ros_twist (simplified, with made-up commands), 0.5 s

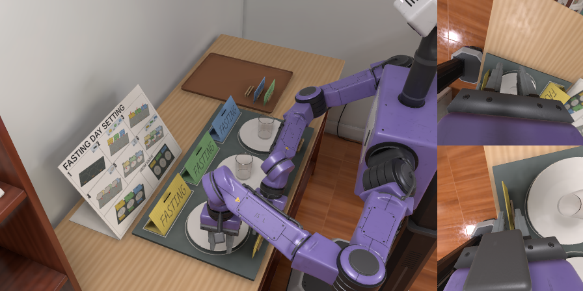R 355 299 57, 3 46 -89, 100 -5 1, 22. L 426 448 163, -4 10 -99, 99 11 -3, 32. Base. Camera 228 1014 1094, 25 -68 -69, -94 -34 0

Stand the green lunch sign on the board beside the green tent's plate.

right_twist: {linear: {x: 0.008, y: -0.081, z: 0.092}, angular: {x: -0.04, y: 0.00, z: 0.00}}
right_gripper: {position: 0.022}
left_twist: {linear: {x: 0.000, y: 0.000, z: 0.000}, angular: {x: 0.00, y: 0.00, z: 0.00}}
left_gripper: {position: 0.032}
cmd_vel: {linear: {x: 0.000, y: 0.000}, angular: {z: 0.000}}
